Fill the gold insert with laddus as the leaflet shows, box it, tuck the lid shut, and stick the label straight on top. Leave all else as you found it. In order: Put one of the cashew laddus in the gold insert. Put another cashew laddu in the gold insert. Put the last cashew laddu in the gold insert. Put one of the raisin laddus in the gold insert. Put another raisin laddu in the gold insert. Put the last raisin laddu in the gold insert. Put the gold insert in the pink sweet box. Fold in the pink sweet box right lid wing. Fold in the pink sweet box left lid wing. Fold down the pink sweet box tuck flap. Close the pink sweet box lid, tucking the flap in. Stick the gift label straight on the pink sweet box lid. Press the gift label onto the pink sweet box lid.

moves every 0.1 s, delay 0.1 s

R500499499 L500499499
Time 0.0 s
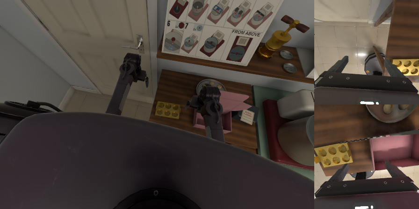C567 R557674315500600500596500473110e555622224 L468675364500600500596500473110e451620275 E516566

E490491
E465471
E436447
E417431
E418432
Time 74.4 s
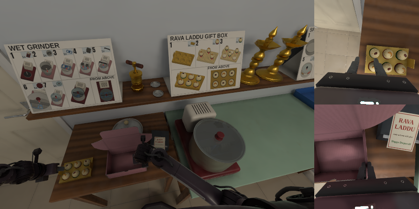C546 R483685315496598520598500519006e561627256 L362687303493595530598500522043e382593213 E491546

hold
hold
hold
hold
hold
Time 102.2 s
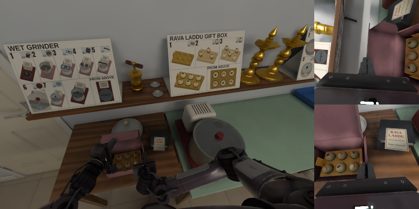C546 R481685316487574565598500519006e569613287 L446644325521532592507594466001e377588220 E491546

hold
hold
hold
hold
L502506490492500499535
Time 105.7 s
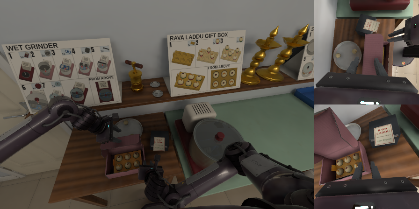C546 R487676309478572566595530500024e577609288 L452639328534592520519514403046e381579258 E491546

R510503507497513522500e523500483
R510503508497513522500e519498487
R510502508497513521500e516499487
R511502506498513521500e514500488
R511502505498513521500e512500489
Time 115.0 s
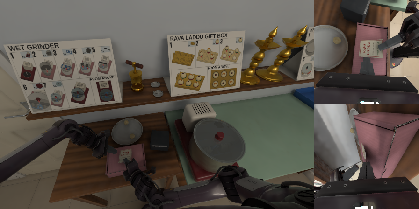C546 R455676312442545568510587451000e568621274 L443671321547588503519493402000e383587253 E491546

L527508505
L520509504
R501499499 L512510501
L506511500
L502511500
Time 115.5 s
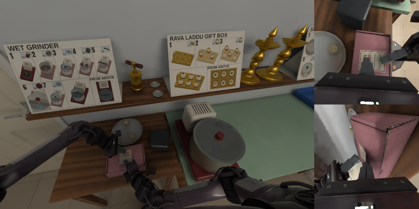C546 R455678311442545568510587451000e567621273 L453677323547588503519493402000e388592258 E491546

L501511499
L501510498
L501506499
hold
hold
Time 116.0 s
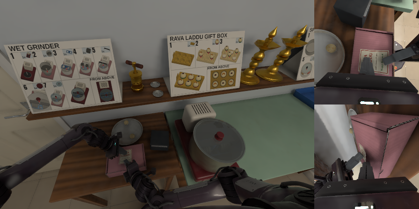C546 R455678312442545568510587451000e567621273 L453681324548588503519493402000e390594259 E491546

R501499499500500500513
hold
hold
hold
hold
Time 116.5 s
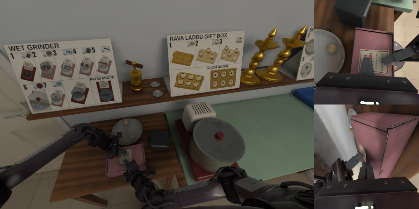C546 R455678312442545568510587451009e567621273 L453681324548588503519493402000e390594260 E491546

hold
R502498497
R503495491
R504493488
R503492487
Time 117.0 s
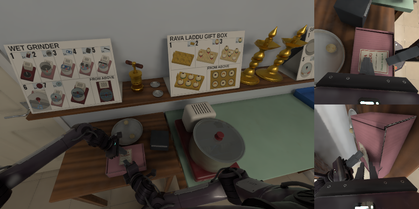C546 R456677309442545568510587451013e567621273 L453681324548588503519493402000e390594259 E491546

R507489486
R514485483e512498499
R525480484e522494501 L501501500
R537477490e534489502 L500497505
R544475493e540484502 L499497509
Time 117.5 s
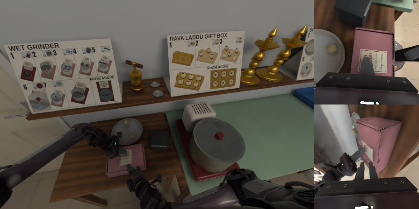C546 R464668301442545567510587451013e574620271 L453681324548588503519493402000e390594260 E491546

R546474494e541481501 L500501509
R535480494e531484500 L500504505
R516490497 L500503501
R503498499 L500501497
L501497494
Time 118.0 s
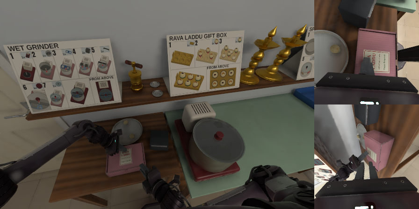C546 R480659299441545567510587451013e591612272 L452680328547588503519493402000e391594262 E491546

L502495487
L504496479
L504500479
L504504486
L502505494
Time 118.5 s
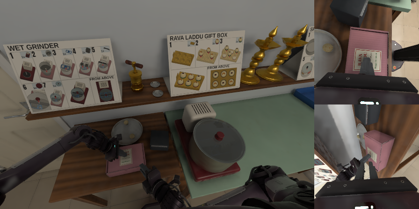C546 R481659299442545568510587451013e592613271 L454680320547588503520493402000e388593257 E491546

hold
L501500496
L502496491
L503496488
L502501489
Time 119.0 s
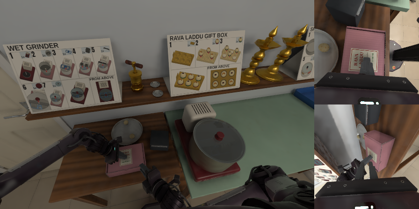C546 R481659299442545568510587451013e592612271 L454680317547588503519493402000e387593254 E491546

L502505491
hold
L502499496
L503496491
L503496489
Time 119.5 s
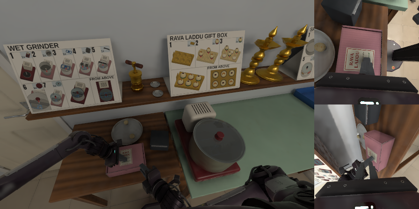C546 R481659299442545568510587451013e592612271 L455681313547588503519493402000e386593252 E491546

L502501489
L501505492
hold
L501495499
L501486499e496492502
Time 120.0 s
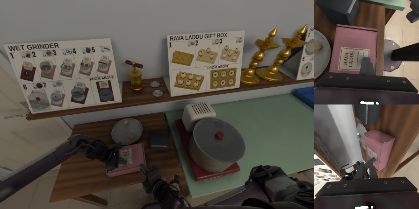C546 R481659299442545568510587451013e592613271 L456681310547588503519493402000e385593250 E491546

L494478498
L484476494
L474478489
L465480487
L461482485
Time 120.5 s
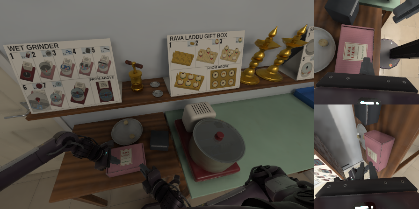C546 R481659299442545568510587451013e592613271 L447670307547588503520493402000e379586245 E491546

L461482485
L471486489
L487493495
hold
hold
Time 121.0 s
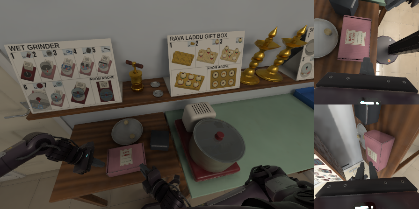C546 R481659299442545568510587451013e592613272 L432663302547588503519493402000e373575236 E491546

hold
hold
hold
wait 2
R508496493500500500540 L498496491500500500540
R514492486500500500540 L495492483500500500540
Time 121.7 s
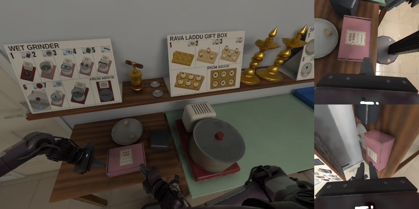C546 R481659299442545568510587451013e592613271 L432663302547588503519493402000e373575236 E491546

R516490484500501500540 L494489479500500500540
R515490484500500500540 L493489479500500500540
R515490485500500500540 L493490481500500500540
R514491487 L494491483500500500540
R509495492 L497494490500500500538
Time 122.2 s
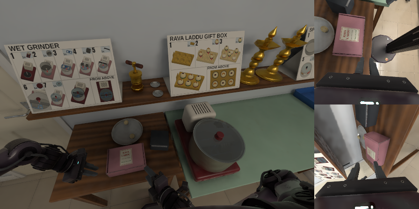C546 R488654291442545568510586451049e598610268 L428658292547588503520493402022e370566227 E491546

Re500499503 L500498496
R501499500
hold
hold
hold
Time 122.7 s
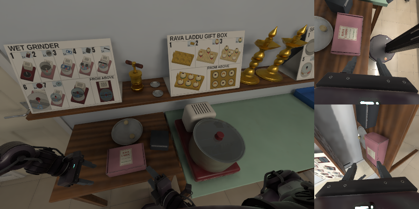C546 R490653289442545568510586451060e599609267 L427657289547588503520493402060e370564225 E491546

hold
L501499499
hold
hold
hold
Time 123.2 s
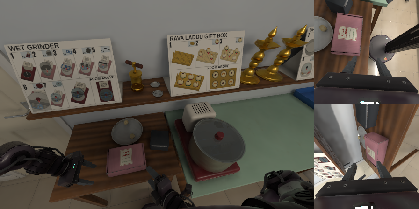C546 R490653289442545568510586451060e599609267 L427657289547588503520493402060e369564225 E491546

hold
hold
hold
hold
hold
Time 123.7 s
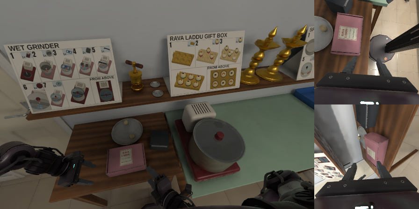C546 R490653289442545568510586451060e599609267 L427657289547588503520493402060e369564225 E491546

done
